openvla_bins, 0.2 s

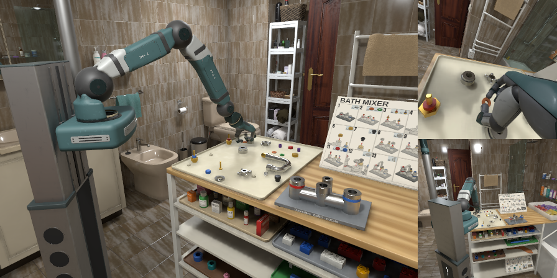R 173 19 1343, -2 83 56, 98 -10 19, 7, tips 17 30 107, 18 61 108, 6 44 67. Base. Camera 1359, -4 -95 -31

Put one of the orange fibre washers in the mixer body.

135 129 91 129 141 132 13 128 128 128 128 128 128 128 128 128 128 128 128
